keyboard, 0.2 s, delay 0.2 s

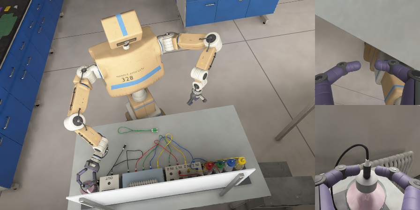R -536 1147 236, -36 11 -92, -93 0 37, 23, tips 0 -20 129, 0 20 130. L 150 1141 778, -9 99 10, -77 0 -64, 21, tips 0 19 130, 0 -19 131. Base. Camera 1312, -7 83 56, 100 9 0

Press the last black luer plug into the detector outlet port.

R> d2 r8 w28 i1 q1 l1 x1
